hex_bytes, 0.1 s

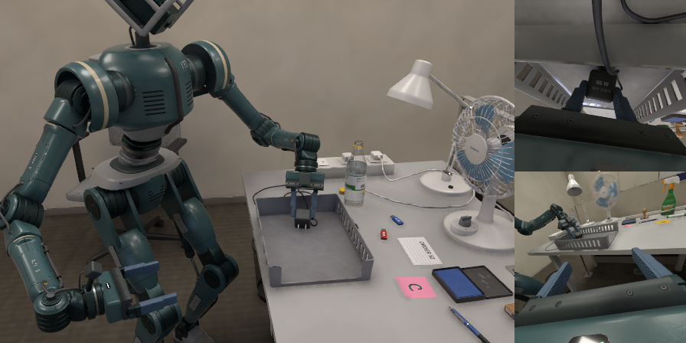R -208 590 746, 88 7 47, 48 0 -88, 110. L 125 644 1119, -9 83 -56, 99 0 -16, 45. Camera 1443, -1 41 91, 100 1 0

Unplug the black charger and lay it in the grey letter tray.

800800800800800800000800800800800800800AD4
